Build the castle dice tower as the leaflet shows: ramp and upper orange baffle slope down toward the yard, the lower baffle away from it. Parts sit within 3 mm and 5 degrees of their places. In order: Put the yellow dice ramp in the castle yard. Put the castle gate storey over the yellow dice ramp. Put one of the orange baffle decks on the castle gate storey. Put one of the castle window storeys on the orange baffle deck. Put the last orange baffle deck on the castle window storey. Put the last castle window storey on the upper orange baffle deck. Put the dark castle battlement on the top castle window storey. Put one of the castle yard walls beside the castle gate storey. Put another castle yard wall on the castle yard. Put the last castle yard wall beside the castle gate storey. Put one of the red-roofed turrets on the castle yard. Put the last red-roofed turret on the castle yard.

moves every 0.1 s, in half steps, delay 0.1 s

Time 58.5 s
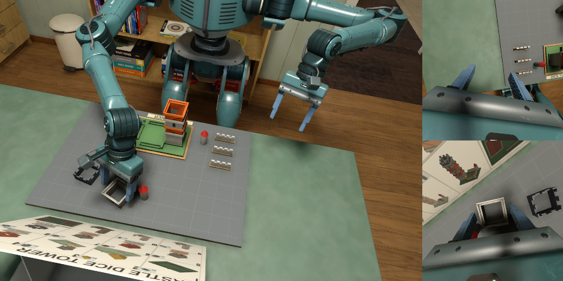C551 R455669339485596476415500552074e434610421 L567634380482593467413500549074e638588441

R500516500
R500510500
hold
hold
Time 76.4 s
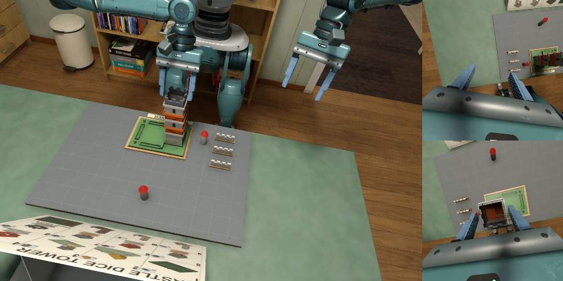C551 R490629392494594466401500517066e420578426 L567606380482593467413500549074e638560441

R535438530500500500522
R565452546
R589480552
R601510542e597496469
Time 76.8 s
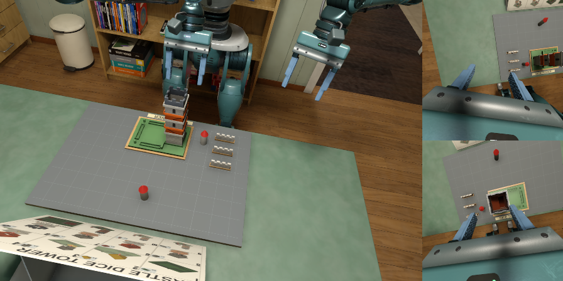C551 R497618398494594466401500517078e426573422 L567606380482593467413500549074e638560441

R599540526e595492475
R588564509e585502484
R574584496
R559598488502498499500
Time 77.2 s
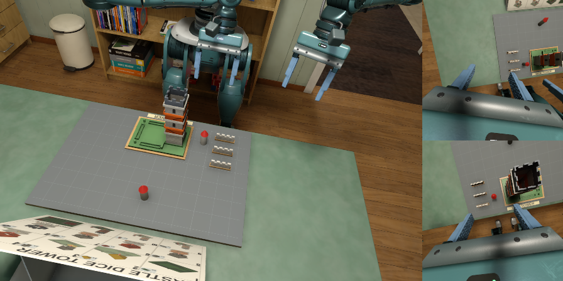C551 R517624404494594466401500517088e446572417 L567606380482593467413500549074e638560441

R545606483
R534612480e533572516
R524610481499500498500e526568518
R516604483
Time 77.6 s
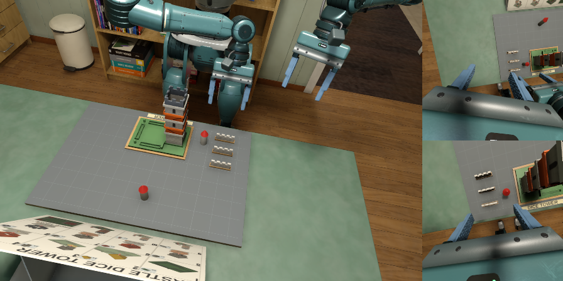C551 R528646401494594466401499516088e457584419 L567606380482593467413500549074e638560441

R510588485
R506568490
R502544493
R501524498
